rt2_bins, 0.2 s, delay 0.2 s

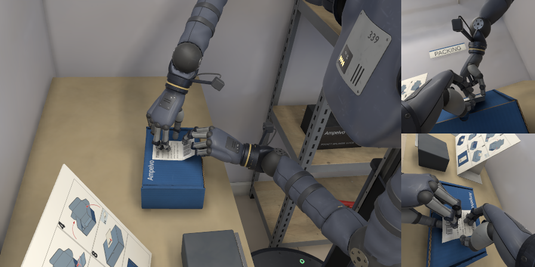R 453 -156 92, -6 -10 -99, 56 82 -12, 30, tips 15 24 124, 24 69 126, 7 70 125, -10 40 67, -21 39 60. L 399 -136 104, 79 -37 -49, -57 -12 -82, 18, tips 14 -28 124, 24 -61 126, 6 -61 126, -10 -40 64, -22 -40 58. Base. Camera 458 593 723, -9 -78 -63, -100 5 8

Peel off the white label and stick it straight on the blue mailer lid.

0 128 128 128 128 128 128 172 128 128 128 128 128 128 128 128 128 128 128 128 128 128 128 123 128 128 128 128 128 216 128 127 128 128 128 128 128 128 128 128 128 128 128 128 128 128 128 128
